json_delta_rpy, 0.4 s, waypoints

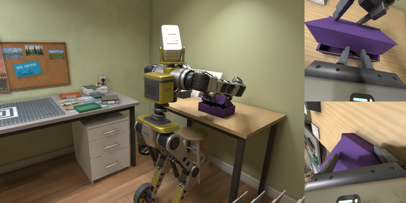R 565 -28 94, -11 61 -79, 50 -65 -57, 110. L 434 -62 119, 71 -2 -71, -2 -100 0, 34. Base. Camera -828 -871 531, 61 74 -29, 78 -63 1

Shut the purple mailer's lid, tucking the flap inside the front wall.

{"right": {"position": {"x": -1.5, "y": 0.4, "z": -4.3}, "rotation": {"roll": -0.3, "pitch": 0.5, "yaw": 0.1}}, "left": {"position": {"x": 5.6, "y": 0.4, "z": 1.1}, "rotation": {"roll": -0.1, "pitch": -0.2, "yaw": 0.0}}}
